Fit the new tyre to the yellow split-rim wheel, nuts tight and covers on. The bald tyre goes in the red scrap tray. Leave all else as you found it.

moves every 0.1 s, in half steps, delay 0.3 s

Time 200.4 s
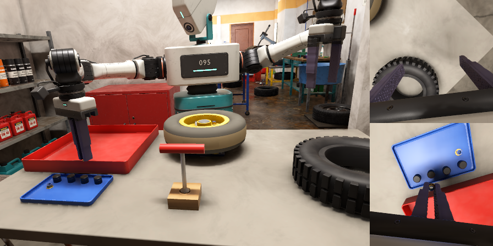C517 R423570403501600501422500562012e402514474 L605532438500600500580500560128e639490500

R495538491
R502524496
hold
R503504499
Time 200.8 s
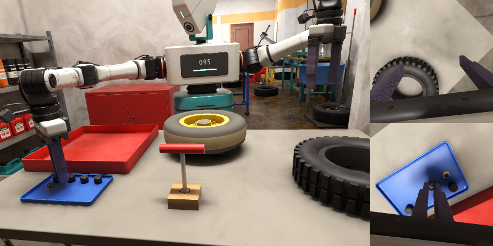C517 R411581395501600501433500574012e407517470 L605532438500600500580500560128e639489500

hold
hold
R502500501500500500510
R502500501500500500506
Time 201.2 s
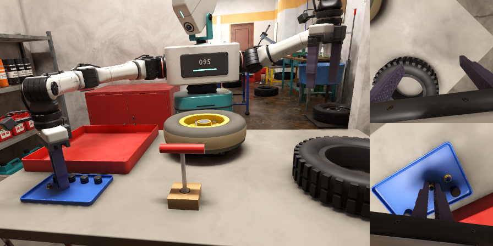C517 R411584395500600500432500574012e407518469 L605532438500600500580500560128e639489500

hold
hold
hold
hold
hold
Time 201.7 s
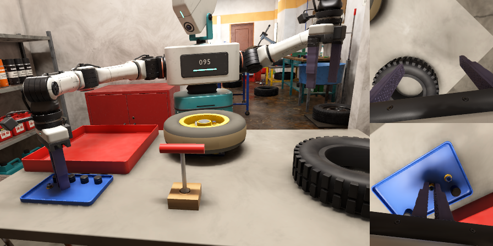C517 R411584395500600500432500574017e407518470 L605532438500600500580500560128e639489500

hold
R500486500500504500500
R505468504500510500500
R526450515500522500500
R549442529500534500500
R572448540500544500500
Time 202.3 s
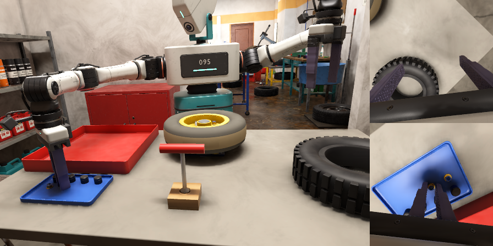C517 R411582395500600500434500575018e407517470 L605532438500600500580500560128e639489500

R588460549500552500500
R593466553501558498500
R595466554501564498500e495488507
R595468554503568499500e507482494
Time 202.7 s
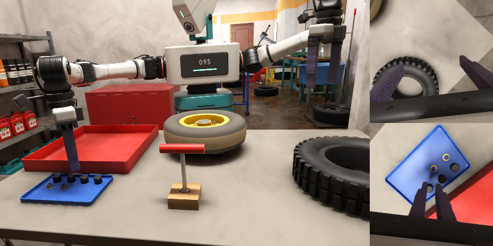C517 R424571402500600499458501591018e402514474 L605532438500600500580500560128e639489500

R593468553503570499500
R594468551503572497500
R593468553503574497500
R593468553501576498500
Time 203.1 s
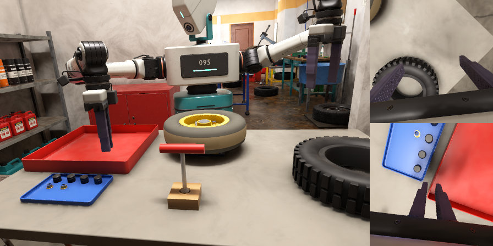C517 R444563414499600499506501600018e403511474 L605532438500600500580500560128e639490500

R594470551501576498500
R594476551503574499500e540474471
R595484554503574499500e542474472
R597490555501572498500e546478471
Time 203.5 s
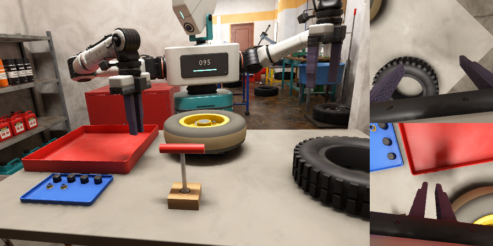C517 R465556426499600499560502580018e408508469 L605532438501600500580500560128e639490500

R597496555501570498500e553480470
R598500555501566498500e560480468
R600500556502562496500e569480470
R600500556501558498500e571478473
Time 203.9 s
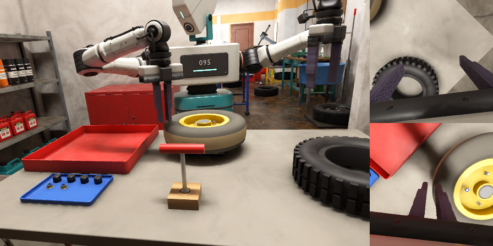C517 R485553438499600499593501537018e419503463 L605532438501600500580499560128e639490500

R598502555501552498500e581478477
R593514553501542498500e579484480
R583530547501534498500
R553542528501520498500
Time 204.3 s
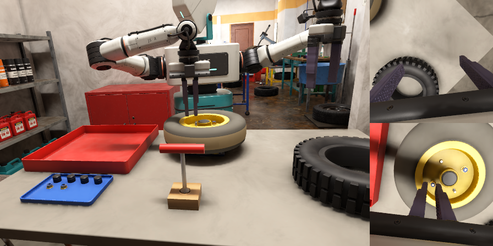C517 R507553450499600499600501491018e437497457 L605532438501600500580499560128e639490500

R523550512
R506540502
R500524500501500498490
hold
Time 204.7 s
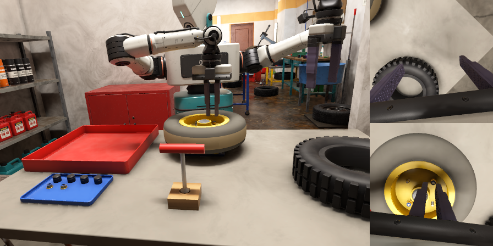C517 R522559459499600500596501471018e448497454 L605532438500600500580500560128e639489500

R500502500
hold
hold
hold
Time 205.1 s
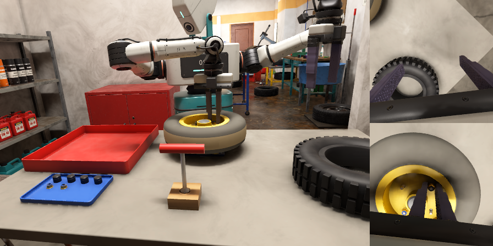C517 R522565459499600500596501471016e448501453 L605532438500600500580500560128e639489500

R500500500500500500496
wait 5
R500500500500468500500
R500500500500434500500
R500500500500410500500
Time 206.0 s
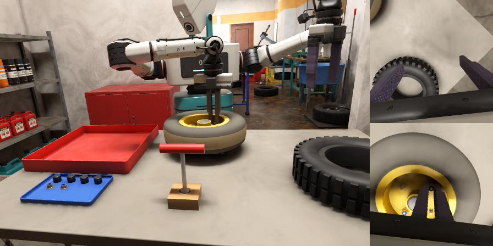C517 R522565459499600500596501471012e448501453 L605532438500600500580500560128e639489500

R500500500500396500500e496510498
R500500500500390500500
R500500500500388500500
R500500500500388500500
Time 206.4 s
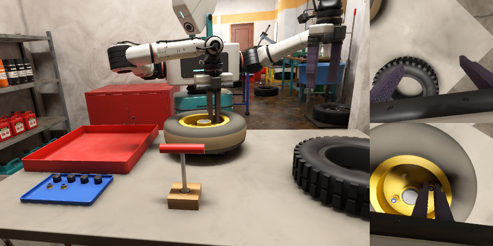C517 R522565459500600500594500534012e448503453 L605532438500600500580500560128e639489500

R500500500500388500500
R500500500500388500500e503508499
R500500500500388500500
R500500500500388500500
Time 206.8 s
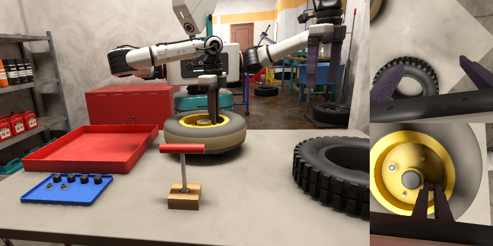C517 R522565459500600500535500594012e448507452 L605532438500600500580500560128e639490500

R500500500500388500500
R500500500500388500500
R500500500500388500500e504504500
R500500500500388500500
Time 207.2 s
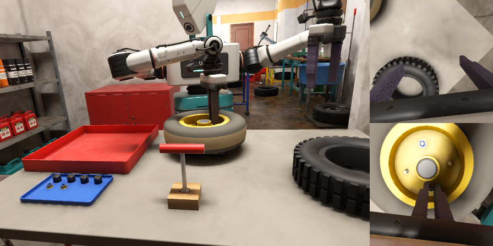C517 R522565459500600500461500592012e448509452 L605532438500600500580500560128e639489500

R500500500500388500500
R500500500500388500500e502492501
R500500500500388500500e499482502
R500500500500388500500
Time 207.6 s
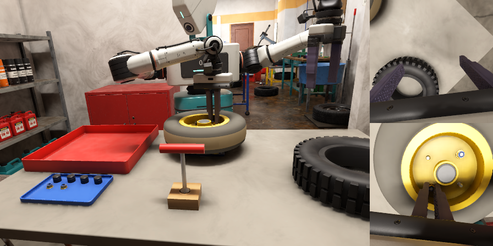C517 R522565459500600500402500520012e449512452 L605532438500600500580500560128e639490500

R500500500500386500500e504502500
R500500500500386500500
R500500500498390499500
R500500500500406500500
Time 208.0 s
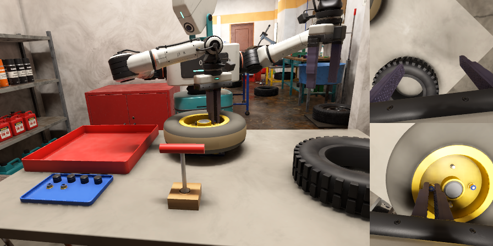C517 R522565459500600501422500438012e449510452 L605532438500600500580500560128e639490500

R500500500500426500500
R500496500500456500500
R500494500
hold
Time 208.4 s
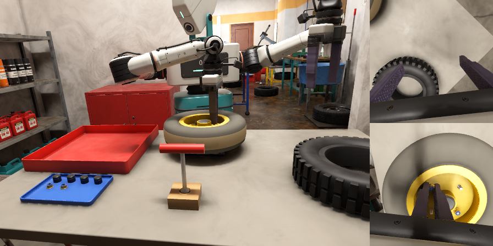C517 R522565459500600500482500402012e449512452 L605532438500600500580500560128e639489500

hold
R500496500
R500498500500500500510
R500500500500500500504
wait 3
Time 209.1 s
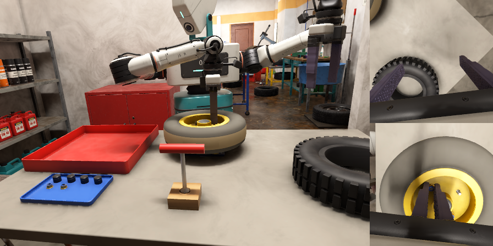C517 R522565459500600500489500401012e449513452 L605532438500600500580500560128e639489500

R500500500
R500500500500506500500
R500502500500532500500
R500502500500560500500e497490501
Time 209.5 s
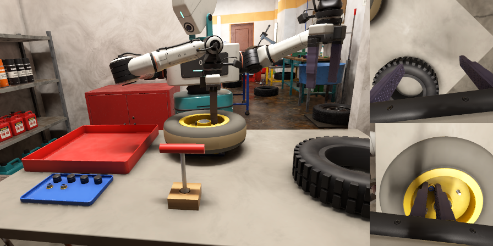C517 R522565459500600500489500401016e449513452 L605532438500600500580500560128e639489500

R500502500500586500500
R500500500500604500500
R500500500500610500500
R500500500500612500500e499484502
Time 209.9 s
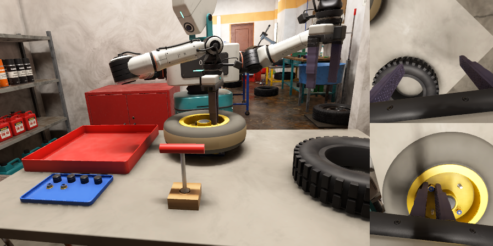C517 R523565459500600500448500414016e449511452 L605532438500600500580500560128e639489500

R500500500500612500500
R500500500500612500500
R500500500500612500500
R500500500500612500500e495484502
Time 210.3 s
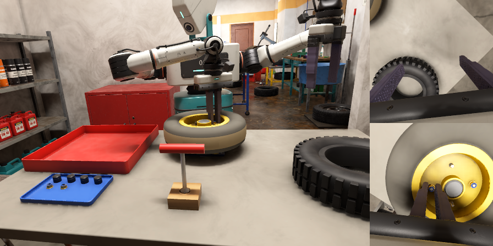C517 R523565459500600500401500483016e449509452 L605532438500600500580500560128e639490500

R500500500500610500500
R500500500500610500500
R500500500500612500500
R500500500500610500500e498480504
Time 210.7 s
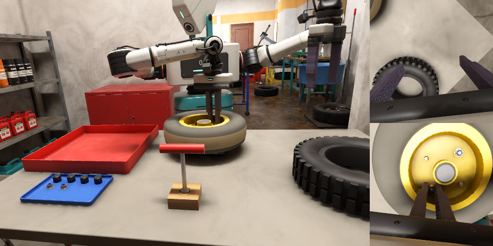C517 R522565459500600500417500555016e448507452 L605532438500600500580500560128e639489500

R500500500500594500500
R500500500500574500492
R500500500500544500500
hold
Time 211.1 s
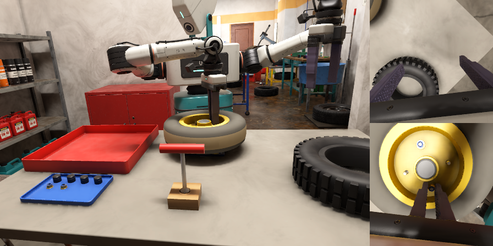C517 R522565459500600500492500600016e448503453 L605532438500600500580500560128e639490500

R501500498
hold
R501500498500500500494
hold
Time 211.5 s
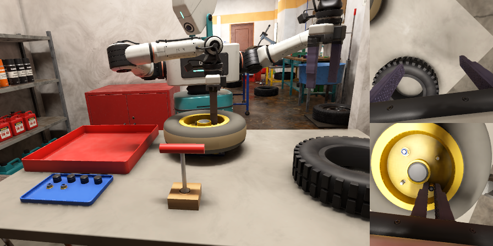C517 R522565459500600500512500599014e448502453 L605532438500600500580500560128e639490500

hold
R501500498500468500500
R501500498500434500500
R501500498500410500500
R501500498500394500500e501510498
R501500498500388500500
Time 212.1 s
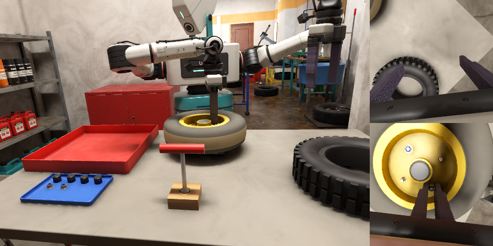C517 R522565459500600500487500599014e448504453 L605532438500600500580500560128e639490500

R501500498500386500500
R501500498500386500500
R500500500500388500500e501512498
R500500500500388500500
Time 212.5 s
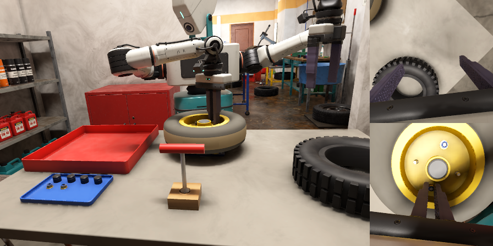C517 R522565459500600500425500566014e448506453 L605532438500600500580500560128e639490500

R500500500500388500500
R500500500500388500500e498508499
R502500501501386498500
R500500500500386500500
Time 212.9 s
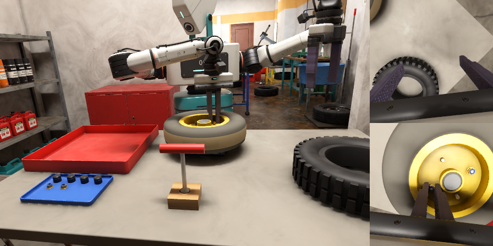C517 R522565459500600500401500485014e449509452 L605532438500600500580500560128e639489500

R500500500500390500500
R500500500500404500500e500502500
R500500500500424500500
R500496500500458500500
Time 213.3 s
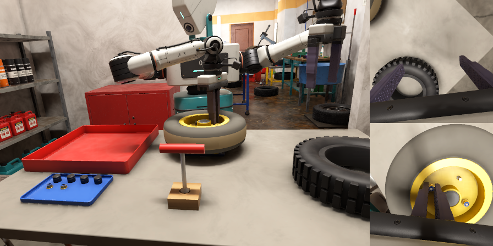C517 R522565459500600500457500410014e449512452 L605532438500600500580500560128e639490500

R502494501
R500496500500498500500
R500498500
hold
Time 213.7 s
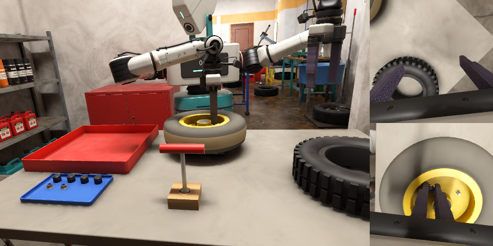C517 R522564459500600500491500400014e449512452 L605532438500600500580500560128e639490500

hold
R500488500
R496472498500502500500
R485452489500514500500e486452507
R468440478500528500500e464438513
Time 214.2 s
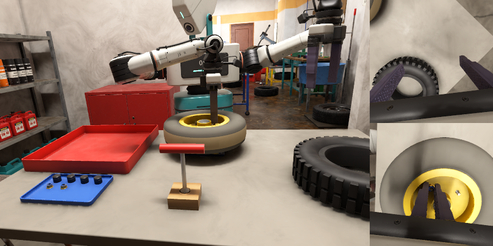C517 R522564459500600500492500400014e449512452 L605532438500600500580500560128e639490500

R440456462500538500500
R415484448502544501500
R408498441502550501500
R409500441500556500500
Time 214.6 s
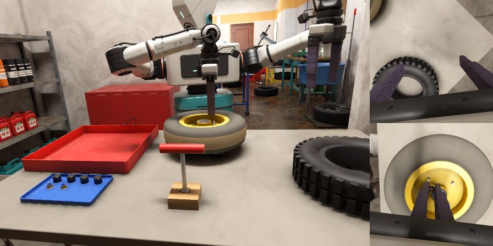C517 R517553455500600500477500403014e442502454 L605532438500600500580500560128e639489500

R409500441499560502500e430502530
R409500441499560502500e438498531
R411500442499562502500
R411504442499566502500
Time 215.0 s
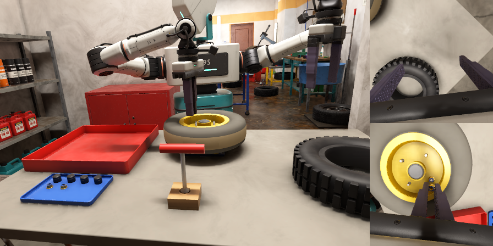C517 R500552444501600501445501416014e428504458 L605532438500600500580500560128e639490500

R413512443499566502500
R412518445499566502500
R414526446499566502500
R417532444497566501500e472512521
